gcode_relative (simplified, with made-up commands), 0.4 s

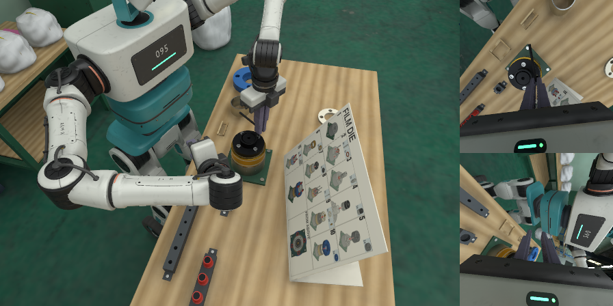R 369 -150 232, -75 43 -50, -44 25 87, 26. L 447 65 168, 0 -1 -100, 26 97 -1, 5. Base. Camera 734 -472 824, -37 49 -79, 82 58 -3

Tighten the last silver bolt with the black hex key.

T2 G91 G1 X-1.3 Y3.4 Z0.5 A0.4 B0.1 C49.5 S0.0
